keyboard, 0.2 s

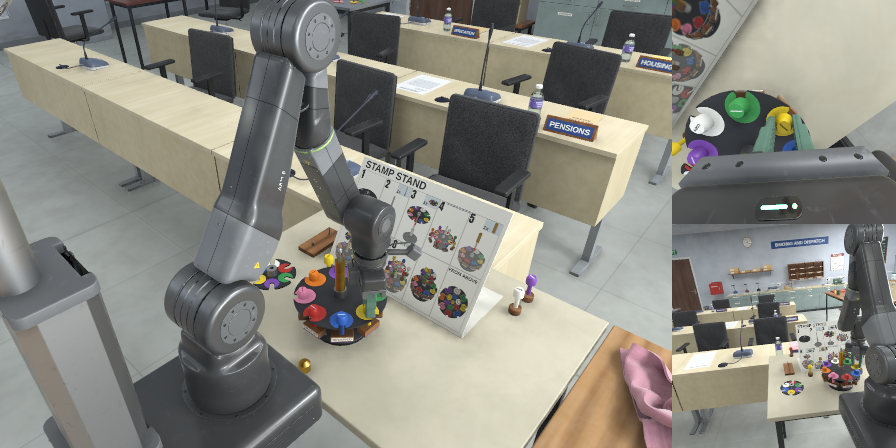R 58 741 800, 0 100 1, 10 1 -99, 24. Base. Camera 850, -1 55 83, 100 2 0

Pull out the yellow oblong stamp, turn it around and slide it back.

> d5 r5 s4 x24
